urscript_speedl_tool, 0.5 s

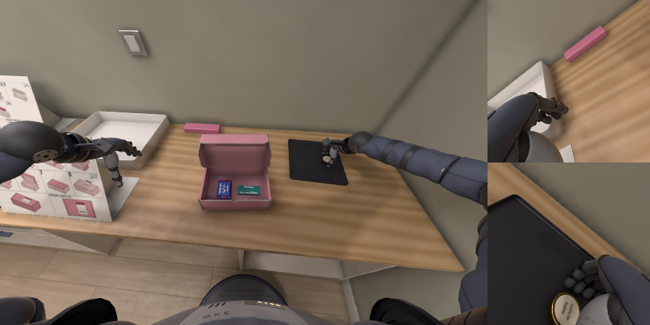R 388 557 515, 0 100 0, 11 0 99, 62, tips 15 9 124, 21 85 125, 4 86 125, -13 86 122, -27 85 110. L -353 384 319, 0 100 0, 0 0 -100, 96, tips 15 12 123, 21 -106 124, 4 -106 125, -13 -107 121, -28 -105 102. Base. Head 0 49. Camera 1375, 0 75 66, 100 0 0

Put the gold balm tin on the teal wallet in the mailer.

speedl(in_tool([0.000, 0.000, 0.000, 0.00, 0.00, 0.00]), a=5) # right
rq_move(120) # right
set_thumb([0.000, 0.012, 0.000]) # right
set_index([0.000, -0.014, 0.000]) # right
set_middle([0.001, -0.012, 0.001]) # right
set_ring([0.000, -0.010, 0.000]) # right
set_little([0.000, -0.005, 0.001]) # right
speedl(in_tool([0.000, 0.000, 0.000, 0.00, 0.00, 0.00]), a=5) # left
rq_move(0) # left
set_thumb([0.000, 0.000, 0.000]) # left
set_index([0.000, 0.000, 0.000]) # left
set_middle([0.000, 0.000, 0.000]) # left
set_ring([0.000, 0.000, 0.000]) # left
set_little([0.000, 0.000, 0.000]) # left
set_base([0.000, 0.000, 0.000])
set_head([0.00, 0.00])
